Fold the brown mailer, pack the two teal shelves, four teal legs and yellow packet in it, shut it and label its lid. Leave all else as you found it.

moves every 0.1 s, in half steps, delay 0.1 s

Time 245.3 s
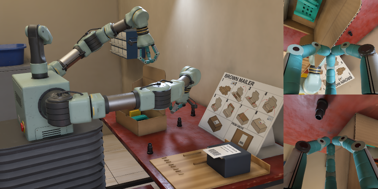C516 R533632643469579552407488464003t500491647i510506647m493504647e512588552 L508575661521598506501494600003t500510632i508495632m492495632e433547672

R453542551546482510500t500505500i495497500
R452538537540486513500t500502499i498499499m503498498
R458530527535490512500t500506497i494497496m507495495 L499498498
R467520519527494510500i494496496
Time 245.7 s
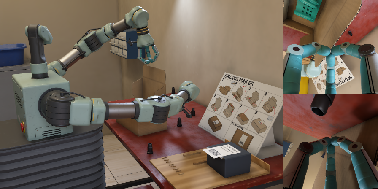C516 R525640653458560568413494451000t500493647i507504647m494504648e510605554 L508575661521598506501494600003t500510632i508495632m492495632e433547672

R480510509517496506500i494496497
R490504503509498504500
hold
hold
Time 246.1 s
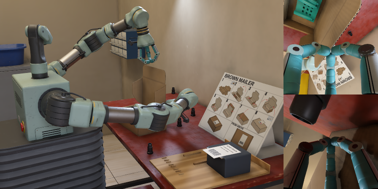C516 R523641655455553572414496449000t500493647i507504647m494504648e509609554 L508575661521598506501494600003t500510632i508495632m492495632e434547672

Rm506496497
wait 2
Rm506497496
R495496496t500505497 L498498497
hold
Rt500504498
R496498498i494497497
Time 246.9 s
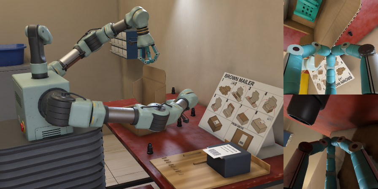C516 R523641655455553572414496449000t500493647i507504647m494504647e509610553 L508575661521598506501494600003t500510632i508495632m492495632e434547672

Rt500504498
Rm506497497
hold
L504504500
L511510503
L516522504
L517528506
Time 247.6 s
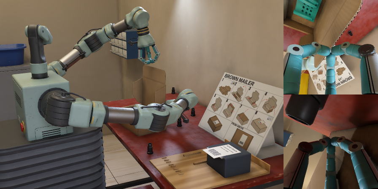C516 R522641655455553572414496449000t500493647i507504647m494504647e509610553 L510576661521598506501494600003t500510632i508495632m492495632e435548672

L510530501
L498526497
L481518488
L466510481
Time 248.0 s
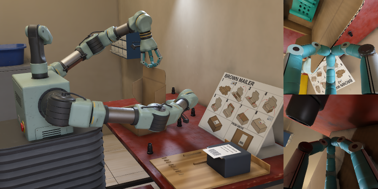C516 R522641655455553572414495449000t500493647i507504647m494504647e509610553 L511581662521598506501494600003t500509632i508495632m492495632e435551674

Ri495497497 L455510475e484520528
L454512474t500501502
L454516474
L454518474500500500500t500502503m499500502
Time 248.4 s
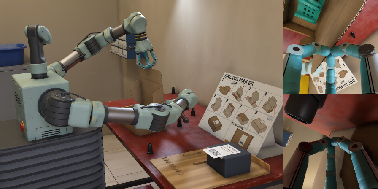C516 R522641654455553572414496449000t500493647i507504647m494504647e509610553 L504581658522597506501494600002t500509631i508495632m492495631e431553678

L454522474502500499500
L455528475502500496500t500502504
L459536478504500495500t500503504
R499496498 L463544480503500494500m498500503
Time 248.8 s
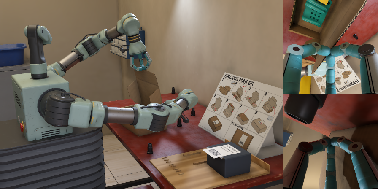C516 R522641654455553572414496449000t500493647i507504647m494504647e509610554 L498583654523597507500492600002t500508631i508495632m492495631e428554682

R500490500495500496500 L468552482505500492500t500504505
R502478503490500492500 L473558486506500490500
R505456509479502484500 L476558486507500489500t500504505
R502434511470502476500t500503498 L473552486506500487500t500504505m498500503
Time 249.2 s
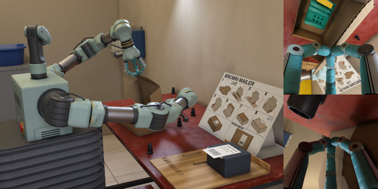C516 R522640654456555571414496449000t500493647i507504647m494504647e509608554 L492589651529595510500489599002t500509632i508495632m492495632e426560687

R490414511464502470500m506498497 L472548484506500487500t500504504
R472406507459502470500 L473548486506498487500
R449404504458502471500 L473548486506498487500m499499500
R433408500460502475500 L476548486506500487500m500499499
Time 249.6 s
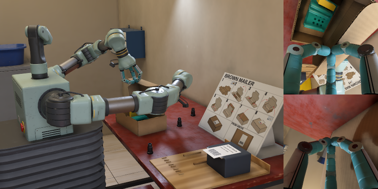C516 R522628656466573559413499451000t500493647i507504647m494504647e509592559 L488598649536592514499485599004t500510634i508495632m490496635e424566690

R439438494471500482500t500504498 L477548485503500489500t500503501
R455474491m505498497 L477546485500500488500m501500498
R474502487 L481546483499500487500t500502500
R480512486 L483544482499502487500
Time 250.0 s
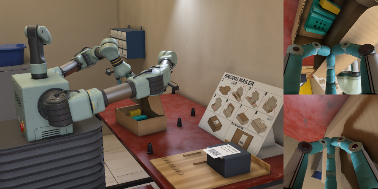C516 R512618656476587544413500451000t500493647i507504647m494504647e506577562 L484606646544588516497483599005t500511634i508495632m491495633e422574693

R483512487 L484540484500502488500
R485512490 L483534487500502493500t500499500
R488512491 L484530489501500495500
R489512493 L485528490502500496500
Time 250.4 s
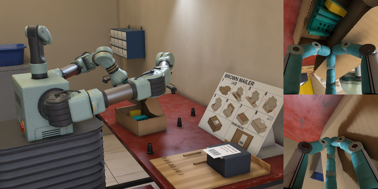C516 R510620654476587543413500451000t500493647i507503647m494504647e508578560 L481613644550585516497483599004t500511633i508495632m491495633e422579695

R491510493
L495510496
Ri496498498
Rt500504498 L502500499500500500500
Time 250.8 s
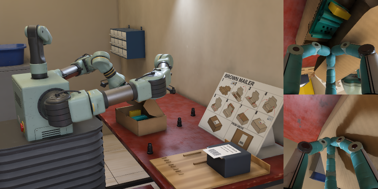C516 R509621653476587543413500451000t500492647i506503646m494504647e508579559 L480616643551584517497482598004t500510633i508495632m491495633e422580695

Rt500503498 L502500499
Ri496499498 L501502497t500501501
R495506499m505498497 L495512496505496501500
R490510499500498500500 L490524494512494505500
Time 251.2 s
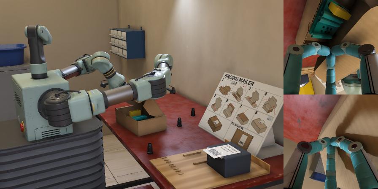C516 R509621653476587543413500451000t500492647i506503647m494504647e508579559 L480616643551584517496482598003t500510633i508495632m491495633e422581695

R490514499 L486532492517492506500e526476480
R487514498 L486536492517492506500e525466479
R489514497 L486536492519492505500e529462474
R488514495 L487538494517494506500e528464472
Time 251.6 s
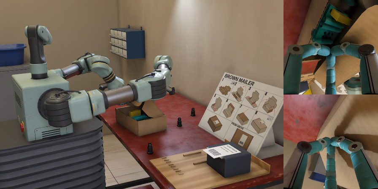C516 R508623653475587543413500450000t500492646i506503647m494504647e508580559 L478621643548584526493474596003t500509632i508495632m492495632e425577692

R490516494i497499498 L490540494518494508500e533468469
R490516494t500503498 L492540498517494509500e532472467
R490516494 L495538499514496508500t500500499m499501501e528478472
R492514495i497499498 L497534499510496506500t500499499e524490477
